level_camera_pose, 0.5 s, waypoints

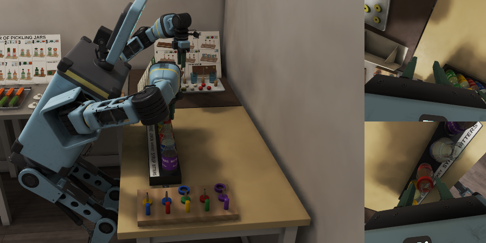R -59 694 1364, -1 100 0, -63 -1 -78, 53. L 1 601 1788, 0 100 -1, 33 -1 -94, 42. Base. Camera 861, 0 46 89, 100 -1 0
R485673591499600500437499422053 L500650697500600499533499406042 B500500500

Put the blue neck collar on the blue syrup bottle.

R487661584
